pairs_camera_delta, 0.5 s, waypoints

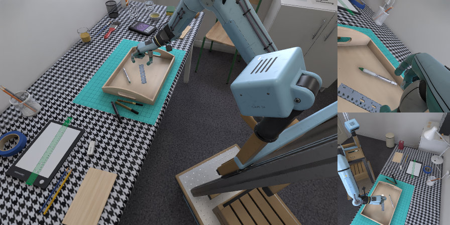R -152 -271 990, -34 61 72, -92 -5 -39, 41, tips 15 8 118, 15 85 118, 6 43 74, -10 41 65, -22 39 59. Camera 729, 0 -58 -81

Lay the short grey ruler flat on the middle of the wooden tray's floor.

position x=+1 y=-30 z=-41 rotation rx=-4.6 ry=-19.2 rz=+13.9 grip=+3 thumb thumb_x=+0 thumb_y=-2 thumb_z=+4 index index_x=+0 index_y=+3 index_z=+4 middle middle_x=+0 middle_y=+0 middle_z=+0 ring ring_x=+0 ring_y=-1 ring_z=+0 little little_x=+1 little_y=+0 little_z=+1
